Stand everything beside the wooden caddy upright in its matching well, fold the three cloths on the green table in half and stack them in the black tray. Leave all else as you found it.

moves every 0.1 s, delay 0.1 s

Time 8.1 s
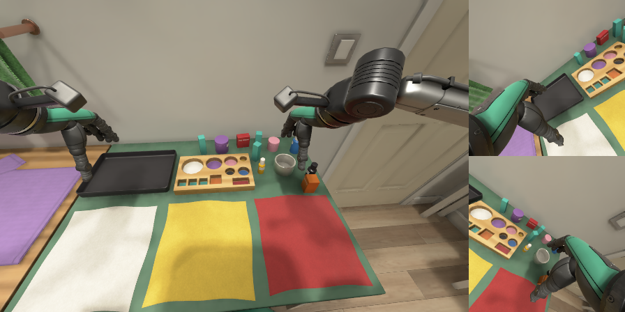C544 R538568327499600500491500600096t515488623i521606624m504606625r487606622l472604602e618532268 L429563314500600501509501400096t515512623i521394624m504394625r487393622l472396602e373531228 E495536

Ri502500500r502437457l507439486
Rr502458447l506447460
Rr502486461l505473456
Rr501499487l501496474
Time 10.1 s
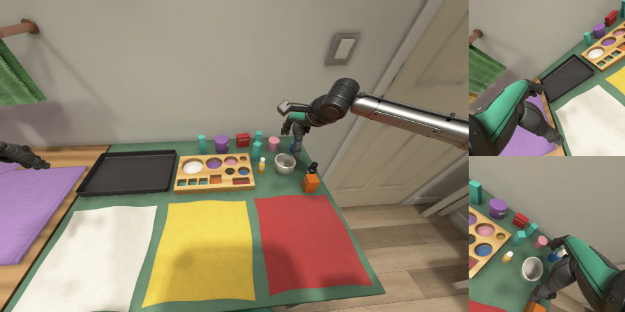C544 R549590357500600499491501600096t515488623i523606624m506606625r490540566l478539560e613539274 L399565291500600500509501400096t515512623i521394624m504394625r487393622l472396602e381535184 E495536

R501531504 L475502481
R500525501 L480501485
R500517500 L487500490
R500510500 L492500494
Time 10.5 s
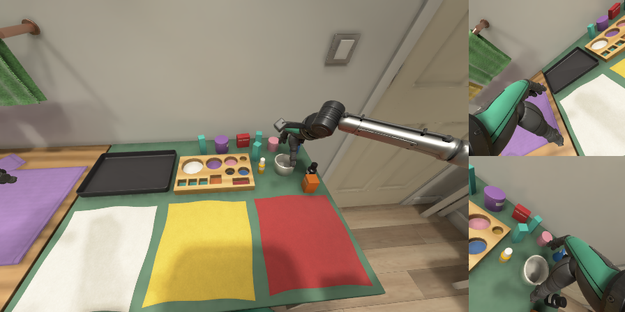C544 R550601359500600500491500600096t515488623i523606624m506606625r490540566l478539560e612542275 L390566284500600500509500400096t515512623i521394624m504394625r487393622l472396602e385536178 E495536

L496500497
R500501500 Le500505501
hold
R500500500
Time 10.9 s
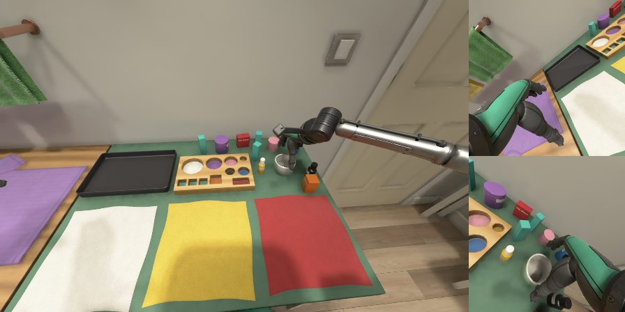C544 R550604359500600500491500600096t515488623i523606624m506606625r490540566l478539560e612543275 L388566283500600500509500400096t515512623i521394624m504394625r487393622l472396602e386537176 E495536

hold
hold
R500502500
R500505500t500502501i500497501m500499500
R501508500500499499500t500507502i500495502m500496501r500500498l501501498
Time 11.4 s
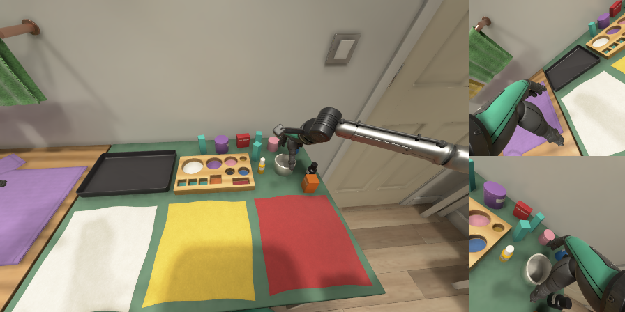C544 R550604359500600500491500600096t515488623i523606624m506606625r490540566l478539560e612543275 L388566283500600500509500400096t515512623i521394624m504394625r487393622l472396602e386538177 E495536

R501511500t500503501i500497501m500496500r499500500l500501500
R501515500r500500501
R501516500t500501500i501499500m500497500r500500501l500500501
R501514500t500506501m500499500l501500500
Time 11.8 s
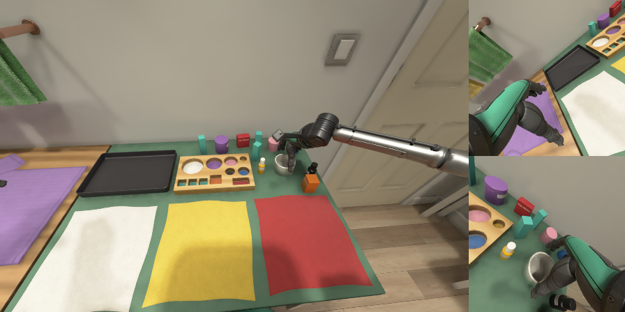C544 R550609359501600500490500600094t515492624i523600626m506602626r490540566l478539559e611545275 L388566283500600500509500400096t515512623i521394624m504394625r487393622l472396602e386538177 E495536

R500510500t500502500i501503499m500498500
R500507499t500503501i500505499
R500504500t500509502i500501500m500495500r500500498l500500498
R501501500t500498500i500501499m501500500r500501500l500499500
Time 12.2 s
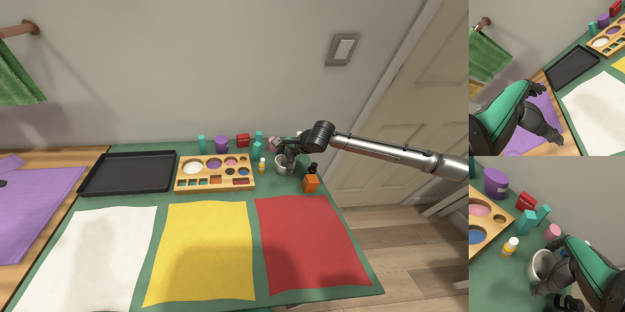C544 R550613359501600500490500600089t515495625i524599626m506600625r490540566l479539560e611547276 L388566283500600500509500400096t515512623i521394624m504394625r487393622l472396602e386538177 E495536

Rt500502500i500501500m500498500r500500499
Rt500506500i500499500m500497500r500501498l500500498
Rt500515501i500497500m500493500r500500497l501500497
Rt500494499i500504499m500499500r500500501l500500501
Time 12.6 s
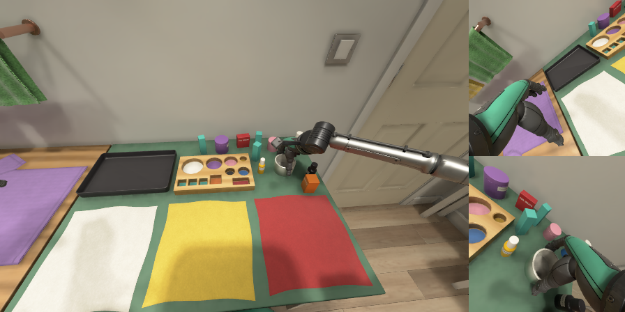C544 R550614359501600500490500600083t515499626i524598627m506597625r490540565l479539559e611547275 L388566283500600500509500400096t515512623i521394624m504394625r487393622l472396602e386538177 E495536

Rt500488498i500508498m500495500
Rm500495500r500500503
Rt500495499m500495500
Rm500500499
